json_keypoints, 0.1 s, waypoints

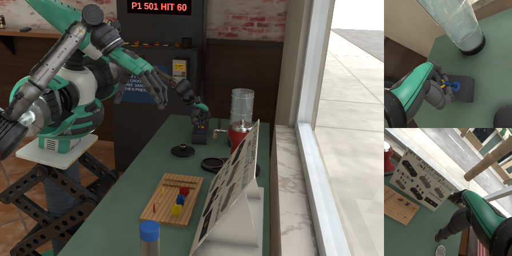R 403 -326 407, 0 0 -100, 100 0 0, 96, tips 15 -12 123, 21 106 124, 4 106 125, -13 107 122, -28 104 102. L 463 396 79, -7 6 -100, -75 -66 1, 6, tips 18 -32 106, 18 -62 108, 6 -44 74, -10 -40 66, -22 -39 59. Base. Camera 662 -1153 669, -14 92 -36, 99 16 2
{"right": {"points": [402.4, -326.8, 526.8, 344.7, -326.3, 406.7, 460.7, -326.4, 407.0], "thumb": [15.0, -12.1, 123.1], "index": [21.1, 105.7, 124.2], "middle": [4.0, 106.3, 125.3], "ring": [-12.5, 106.7, 121.6], "little": [-28.1, 104.4, 102.2]}, "left": {"points": [471.6, 388.7, 199.0, 453.8, 387.8, 79.6, 473.0, 404.9, 79.4], "thumb": [17.9, -32.1, 106.1], "index": [17.9, -61.7, 107.6], "middle": [6.3, -43.8, 74.0], "ring": [-10.0, -40.4, 65.7], "little": [-21.6, -39.3, 59.2]}, "base": [0.0, 0.0, 0.000]}

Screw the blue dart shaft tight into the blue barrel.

{"right": {"points": [402.5, -326.5, 526.1, 344.4, -326.4, 406.1, 460.4, -326.4, 406.1], "thumb": [14.9, -12.0, 123.1]}, "left": {"points": [474.7, 391.4, 197.9, 457.7, 383.2, 78.7, 466.1, 407.3, 78.6], "thumb": [18.7, -32.2, 105.8], "index": [17.5, -61.6, 107.6], "middle": [6.2, -43.9, 74.0], "ring": [-10.0, -40.4, 65.8], "little": [-21.1, -39.1, 59.2]}, "base": [-0.5, -0.3, 0.000]}
